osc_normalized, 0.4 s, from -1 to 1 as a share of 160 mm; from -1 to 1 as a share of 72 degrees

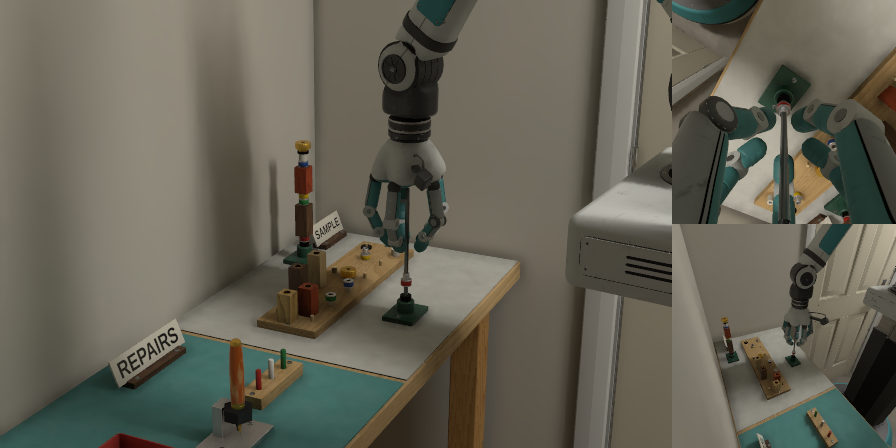R 509 -60 124, 0 0 -100, 97 -22 0, 31, tips 0 -24 146, 22 -7 146, 14 19 146, -14 19 147, -22 -7 146. Camera -236 1257 683, 52 -79 -34, -84 -55 0

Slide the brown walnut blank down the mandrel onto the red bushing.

[0.028, 0.009, 0.422, 0.000, 0.000, 0.000, 0.49, 0.000, -0.006, 0.000, 0.000, 0.000, 0.000, 0.000, 0.000, 0.000, 0.000, 0.000, 0.000, 0.000, 0.000, 0.000]
